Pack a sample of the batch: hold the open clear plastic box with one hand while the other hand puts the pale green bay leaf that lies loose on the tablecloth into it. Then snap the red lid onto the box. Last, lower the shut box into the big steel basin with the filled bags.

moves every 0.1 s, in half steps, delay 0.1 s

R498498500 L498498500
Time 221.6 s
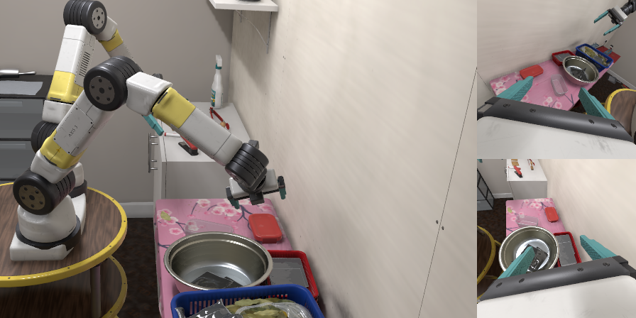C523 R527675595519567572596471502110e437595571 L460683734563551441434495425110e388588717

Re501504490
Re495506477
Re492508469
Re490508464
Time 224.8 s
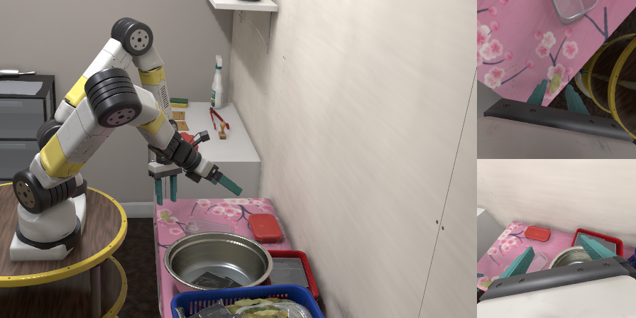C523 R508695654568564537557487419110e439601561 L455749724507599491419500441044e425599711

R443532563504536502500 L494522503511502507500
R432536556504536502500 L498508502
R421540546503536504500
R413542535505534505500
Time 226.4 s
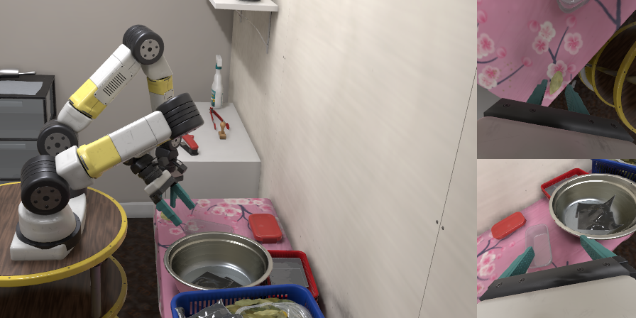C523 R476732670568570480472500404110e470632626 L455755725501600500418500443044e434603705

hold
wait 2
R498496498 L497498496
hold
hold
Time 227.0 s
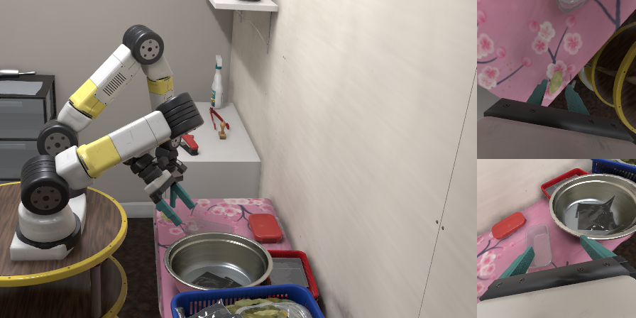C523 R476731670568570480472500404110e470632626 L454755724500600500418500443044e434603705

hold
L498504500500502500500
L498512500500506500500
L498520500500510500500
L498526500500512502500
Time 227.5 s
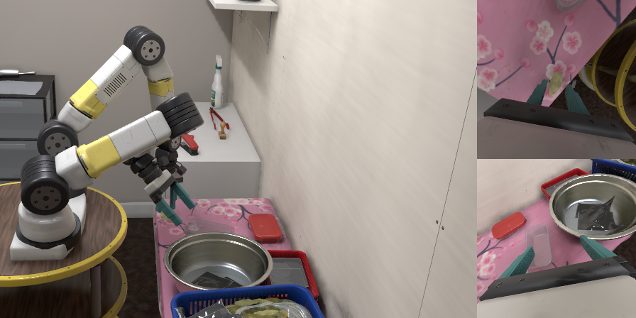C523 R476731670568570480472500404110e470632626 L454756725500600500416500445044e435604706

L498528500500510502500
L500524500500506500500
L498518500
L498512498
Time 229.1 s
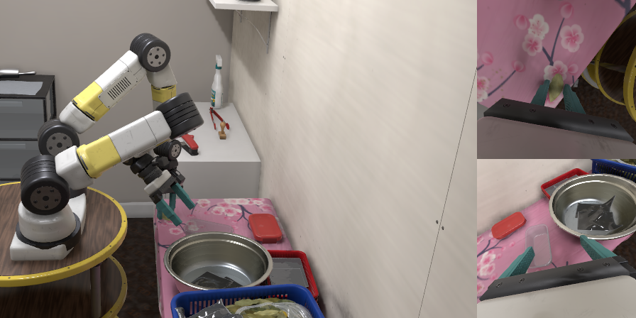C523 R476731670568570480472500404110e470632626 L454764725500600500412500452031e439610711

L498504498500500500497
hold
hold
hold
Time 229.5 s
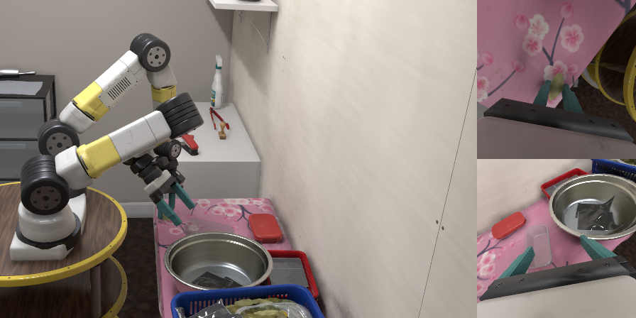C523 R476731670568570480472500404110e470632626 L454764725500600500412500452029e439610711

L498504498500500500497
L498504498500500500496
hold
hold
L498498498
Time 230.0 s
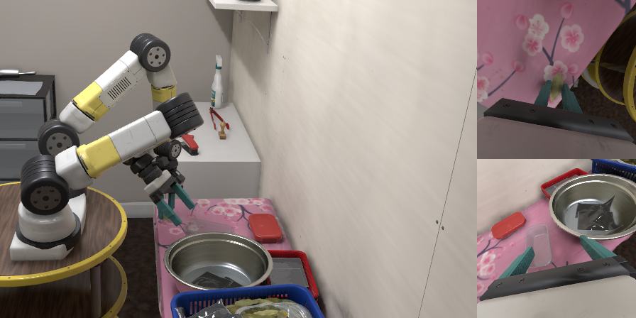C523 R476731670568570480472500404110e470632626 L454764725500600500412500452026e439610711

L498488498500498500500
L498470498500492500497
R498498498502500500500 L498454498500484500496
L498444498500476500508
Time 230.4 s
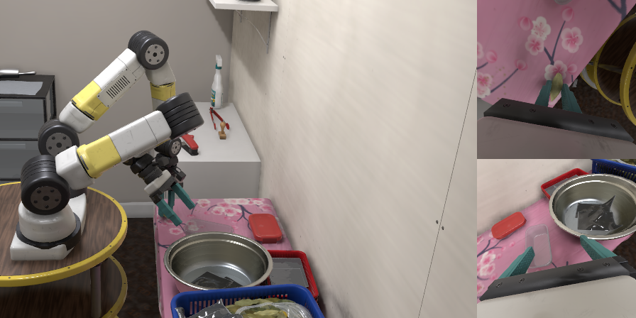C523 R476731670568570480472500404110e470632626 L454760725500600500415500448025e438608709

L498438498500470500500
L500436498500466500508
L502438498502464502500
L511444493502464502500
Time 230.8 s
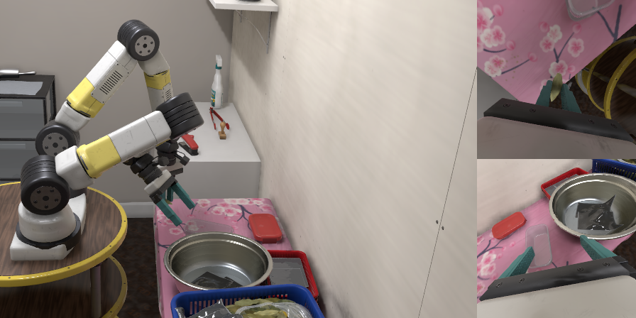C523 R476731670568571480472500404110e470631626 L454747725500600500429500429023e432599699

L522454487500464500500
L535466480500464500508
L545478478500464500500
L550488474500466500500
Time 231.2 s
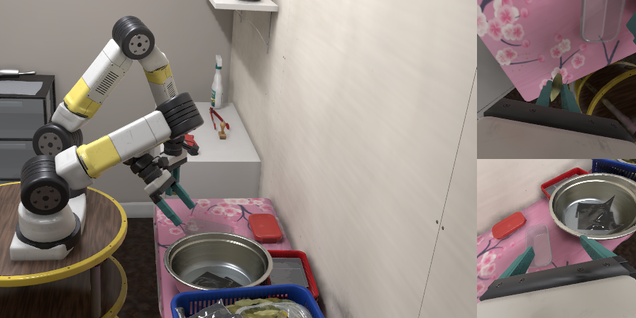C523 R476731670568571480472500404110e470631626 L461738722500600500452500412023e430595687

L550494474500464500500
L550498474500464500500
R498500500 L552500474500466500500
R499506508 L552500474500466498500
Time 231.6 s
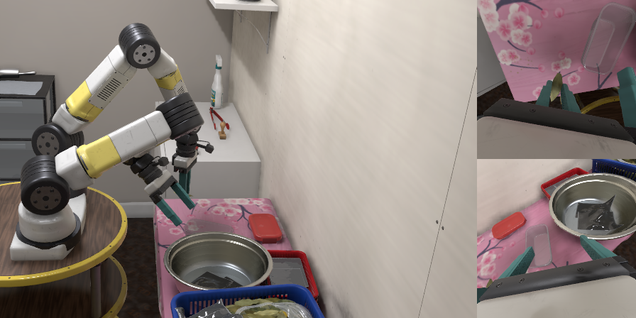C523 R476731670568571480472500404110e470631626 L472737716499600499477499403023e436598678

R501514520 L550498474500464498500
R505524537 L549498476500464500500
R510532550e506542535 L549498476500464500500
R511538556500498500500 L550500474500464500500
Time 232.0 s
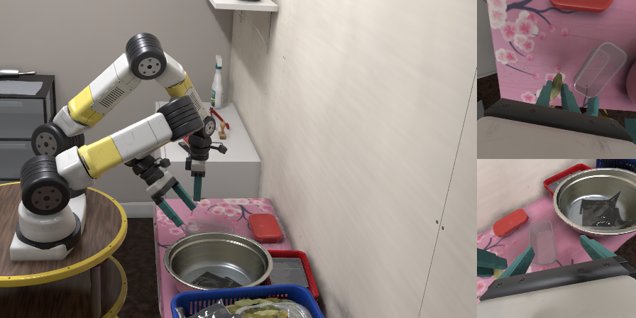C523 R477736676568571480472500404110e471635630 L484737711500600499505499400023e441603669

R511538554 L550500474502464498500
R507528541502498500500 L548498474502466498500
R503518527 L543498477500470500500
R500508512 L532500484498478500500
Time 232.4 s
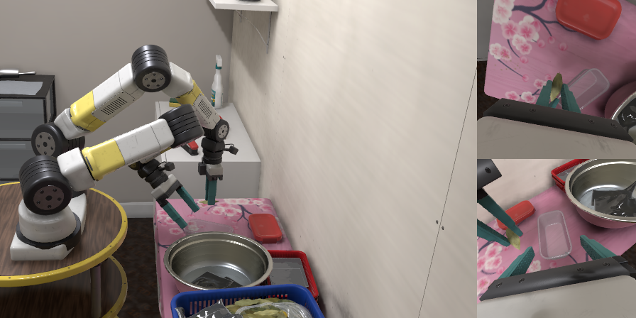C523 R479743686568571481473500404110e471643639 L494737706500600500528500404023e446610660

L520498488500484500500
L509498493
hold
hold
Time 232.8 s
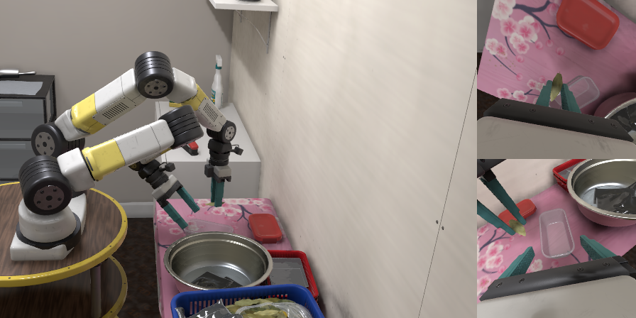C523 R480744688568571481473500404110e470645640 L499737704499600500540500408023e449613657

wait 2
L498498500
hold
L496498501
hold
L498498500
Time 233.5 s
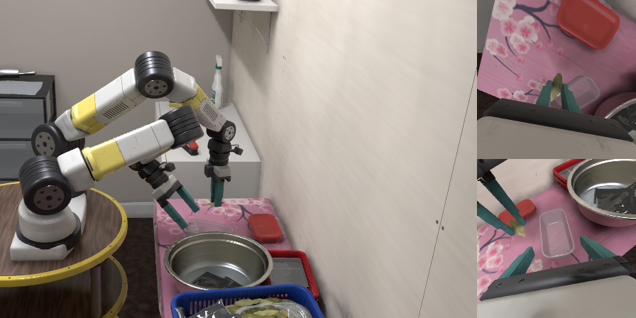C523 R480744688568571481473500404110e470644640 L499737704500600500540500408023e449613657

hold
R500500498
R504504497 L498498498
R508510497500502500500
R515518496
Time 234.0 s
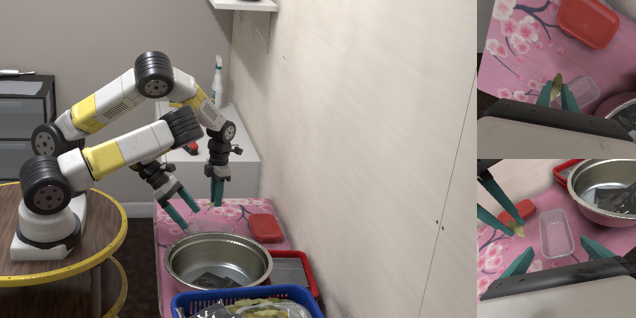C523 R481745687568571481473500404110e471645640 L499737704500600500540500408023e449613657

R521522493
R525524491
R525526491
R523526491
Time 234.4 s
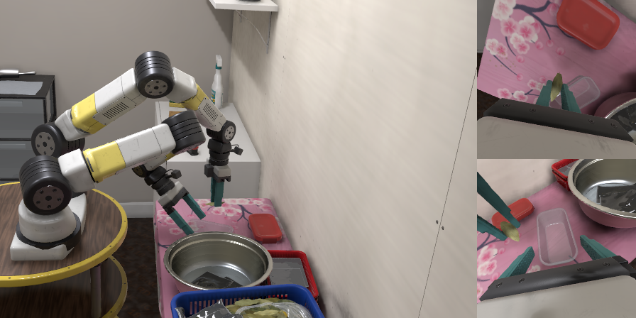C523 R486750686568571480472500404110e472648639 L499737704500600500540500408023e449613657

R521524491
R515516494
R509508495
R504504497
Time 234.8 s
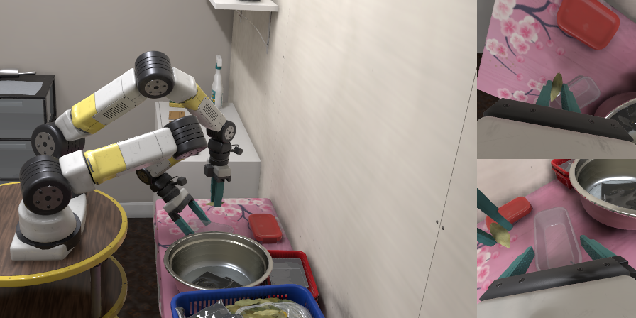C523 R490755685568571481472500404110e474651637 L499737704500600500540500408023e449613657

hold
hold
R498498500500500500497
hold
hold
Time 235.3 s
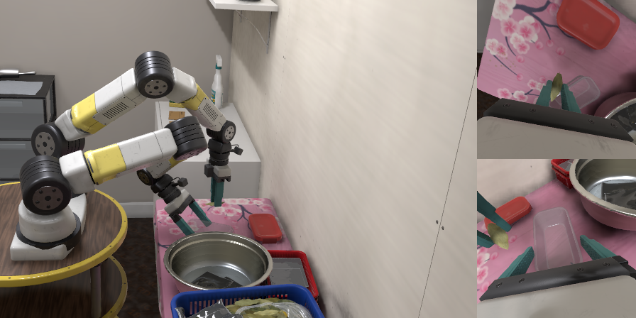C523 R491755685568571481472500404110e474651637 L499737704500600500540500408023e449613657

R498498500500500500497
hold
R498498500500500500497
hold
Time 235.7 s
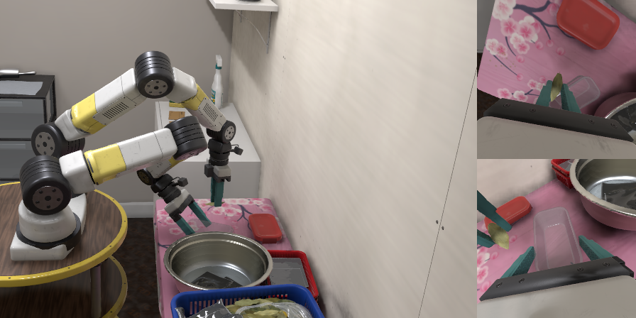C523 R490755685568571480472500404104e474651637 L499737704500600500540500408023e449613657

R498498498500500498497
Re504508497
R498500500500500500497
hold
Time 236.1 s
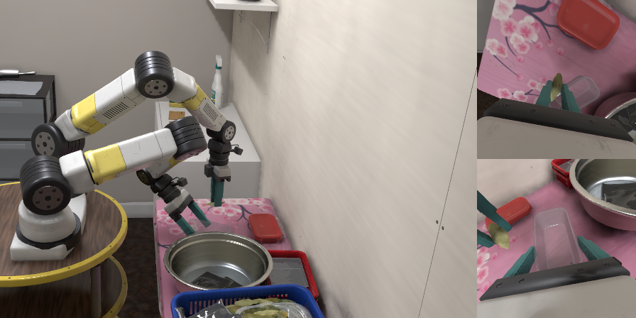C523 R490755685568571481472500404098e474652637 L499737704500600500540500408023e449613657

R498498500500500500497
R498498498
R498498498500500500497
hold
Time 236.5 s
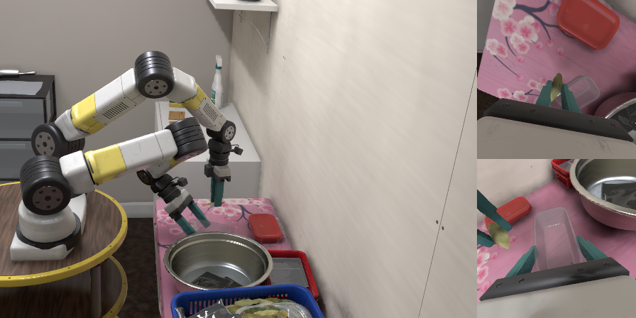C523 R490755685568571480472500404092e474652637 L499737704500600500540500408023e449613657

hold
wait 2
R500496500500496500500
R500492502500490500500
R500486502500480500500
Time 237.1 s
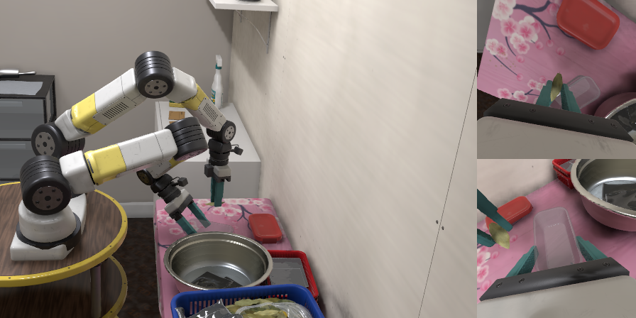C523 R491755685568571482474500403090e474652636 L499737704500600500540500408023e449613657

R498482504500472500500
R499480504500470500500
R499478506500468500500
R500480516500468500500
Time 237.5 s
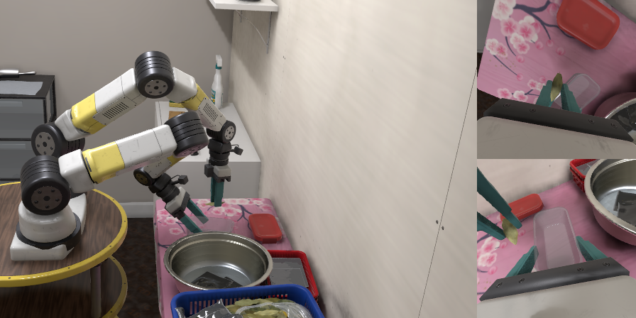C523 R491751686570571496495500400090e475646631 L499737704499600500540500408023e449613657

R501484524500468500500
R502490534500466500500
R503492541500466498500
R503494541500468498500
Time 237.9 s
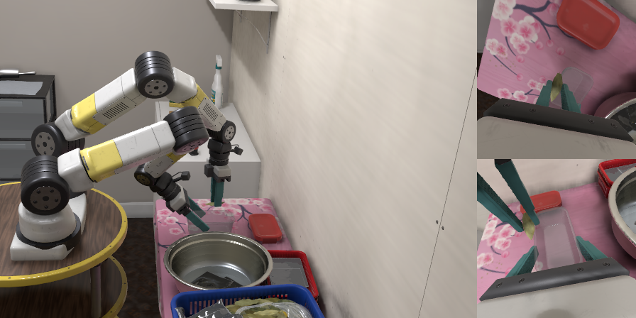C523 R491748693569571514521500402090e475641626 L499737704500600500540500408023e449613657

R501494538502472500500 L498500500
R500494528502478500500 L498508500
R500496518500486500500 L498518500
R499498510500494500500 L498532500
